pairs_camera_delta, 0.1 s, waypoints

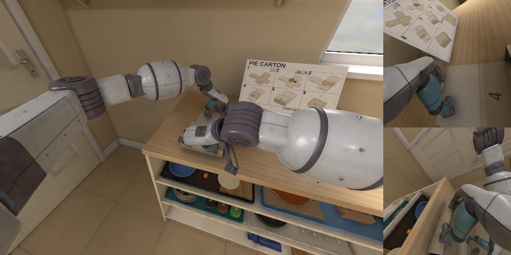R 31 74 554, 14 39 91, -94 -23 24, 31, tips 24 22 135, 24 94 137, 9 55 93. L 133 -61 795, -7 77 64, -97 10 -23, 32, tips 23 -22 136, 24 -95 137, 8 -55 93. Base. Head 25 38. Camera 452, 0 -78 -62

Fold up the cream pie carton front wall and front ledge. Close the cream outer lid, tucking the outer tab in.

R: position x=+3 y=-6 z=+4 thumb thumb_x=-1 thumb_y=-1 thumb_z=+1 index index_x=+0 index_y=+0 index_z=+0 middle middle_x=+0 middle_y=+0 middle_z=+1 | L: position x=+0 y=+0 z=-3 rotation rx=+0.0 ry=-0.3 rz=+0.5 grip=-2 thumb thumb_x=+0 thumb_y=-1 thumb_z=-1 index index_x=+0 index_y=+1 index_z=+0 middle middle_x=+0 middle_y=+1 middle_z=+1 | base forward=+0 left=+0 turn_left=+0.0 | head pan=-0.1 tilt=+0.0
